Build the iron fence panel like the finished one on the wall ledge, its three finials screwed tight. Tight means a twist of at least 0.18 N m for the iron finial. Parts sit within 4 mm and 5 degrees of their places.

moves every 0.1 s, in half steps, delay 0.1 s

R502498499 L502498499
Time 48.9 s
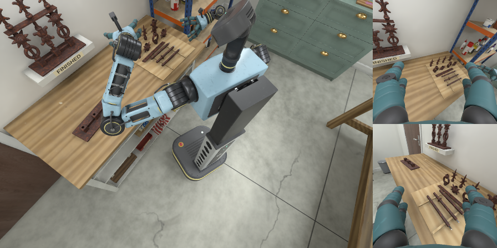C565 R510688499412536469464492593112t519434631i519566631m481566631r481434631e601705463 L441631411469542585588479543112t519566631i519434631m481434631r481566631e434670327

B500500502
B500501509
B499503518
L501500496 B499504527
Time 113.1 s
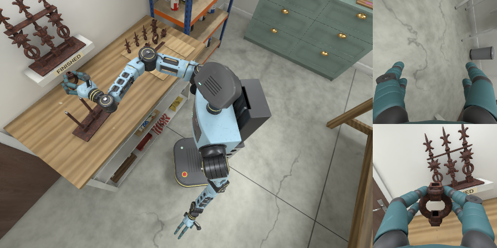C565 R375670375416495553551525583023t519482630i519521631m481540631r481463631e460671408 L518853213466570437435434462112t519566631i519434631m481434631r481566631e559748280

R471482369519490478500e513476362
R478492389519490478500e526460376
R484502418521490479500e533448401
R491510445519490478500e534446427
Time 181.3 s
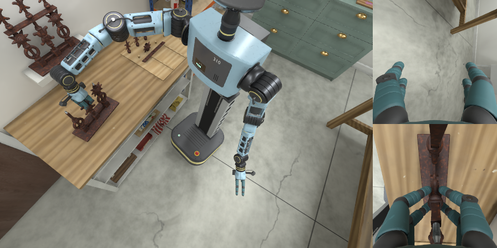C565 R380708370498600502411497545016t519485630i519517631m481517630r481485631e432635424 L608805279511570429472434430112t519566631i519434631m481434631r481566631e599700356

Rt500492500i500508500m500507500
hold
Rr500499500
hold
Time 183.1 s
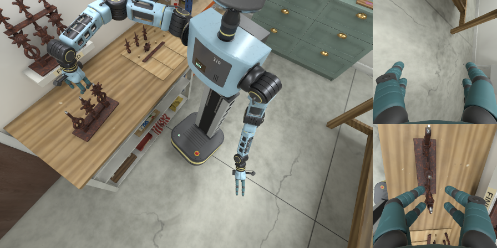C565 R384681383479598503412480544036t519474631i519527631m481526631r481474631e434621451 L608805279511570429472434430112t519566631i519434631m481434631r481566631e599700356

R562488651500500513500
R566498654502500509500
R567506657
R567514657
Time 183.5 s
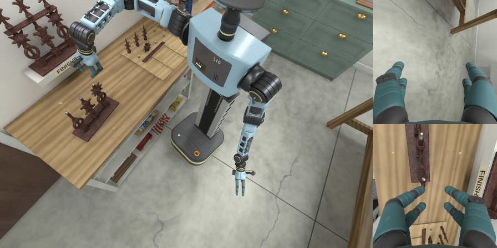C565 R393679406471596502414473543036t519474631i519527631m481526631r481474631e444631477 L608805279511570429472434430112t519566631i519434631m481434631r481566631e599700356

R567522655501500498500e615600613
R569528656501502496500e630604598
R570534654500502492500e637598579
R571538652501502490500e644584563
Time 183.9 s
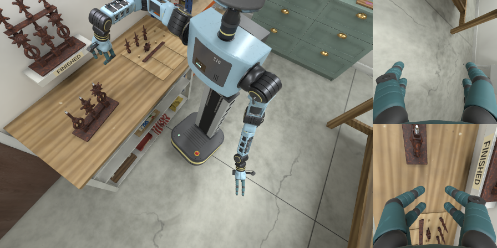C565 R403682430471596502414473543036t519474631i519527631m481526631r481474631e463646493 L608805279511570429472434430112t519566631i519434631m481434631r481566631e599700356

R569542651501502490500e649570547
R569546651501502488500e652538542
R567548649501502488500e650502537
R565546642501502488500e638480527
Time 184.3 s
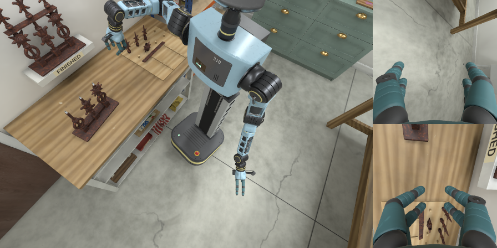C565 R414689453476597501413478544036t519474631i519527631m481526631r481474631e487655501 L608805279511570429472434430112t519566631i519434631m481434631r481566631e599700356

R561544634503502488500
R553540618503502490500e600474508
R548538601501500490500e579416515
R538532584500500492500e551358517
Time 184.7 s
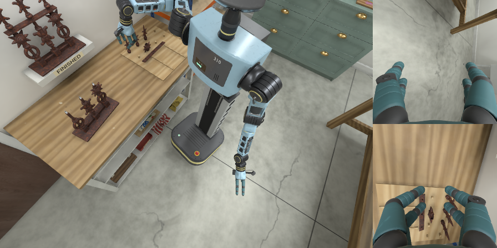C565 R423696474482598501412483545036t519474631i519527631m481526631r481474631e504649503 L608805279511570429472434430112t519566631i519434631m481434631r481566631e599700356

R532526570500500492500e522312509
R526520560502502494500e496304493
R526520555501502496500e478320477
R524520555501502496500e470354468
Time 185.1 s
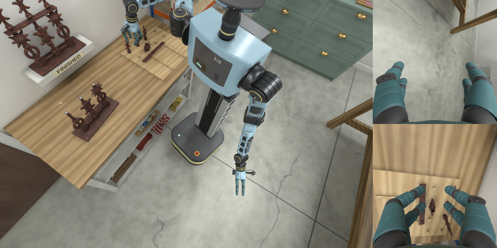C565 R429700485486599501411487545036t519474631i519527631m481526631r481474631e506621504 L608805279511570429472434430112t519566631i519434631m481434631r481566631e599700356

R525520557499502496500e472392469
R528522562500502494500e478432477
R532528570500502494500e487468488
R541538589500500492500e497492497
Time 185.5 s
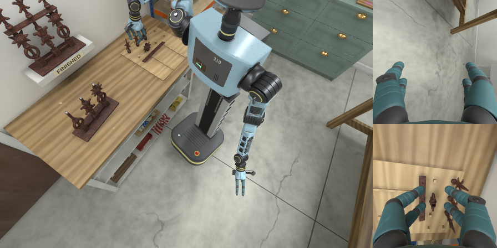C565 R433704494489599501412490546036t519474631i519527631m481526631r481474631e502607500 L608805279511570429472434430112t519566631i519434631m481434631r481566631e599700356

R550546606499500489500e490500499
R557552619500500487500e475498499
R557552619500502485500e465500500
R547546603501502488500e470508504
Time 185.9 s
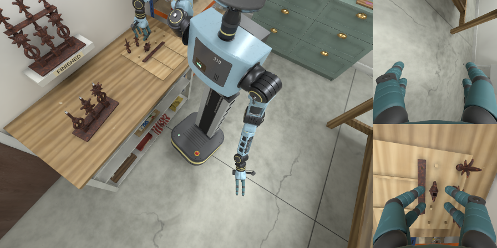C565 R440711510495600499411495546036t519474631i519527631m481526631r481474631e500607500 L608805279511570429472434430112t519566631i519434631m481434631r481566631e599700356

R539536582503502490500e479518507
R525522551502500494500e490516505
hold
hold
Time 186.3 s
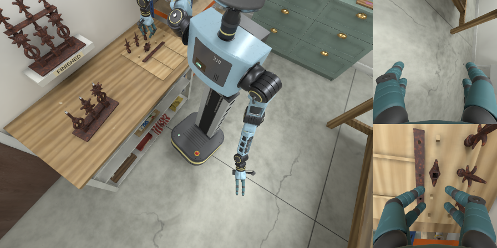C565 R446717523499600499411500546036t519474631i519527631m481526631r481474631e498610501 L608804279511570429472434430112t519566631i519434631m481434631r481566631e599700357

hold
hold
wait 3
R497498495
hold
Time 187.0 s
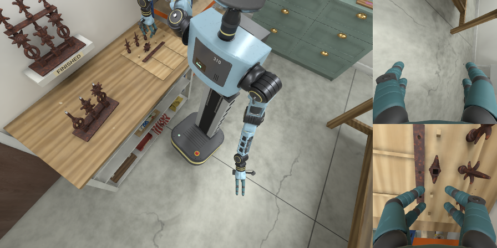C565 R447717524500600500411500546036t519474631i519527631m481526631r481474631e497610501 L608804279511570429472434430112t519566631i519434631m481434631r481566631e599700357

hold
R499500498
hold
hold
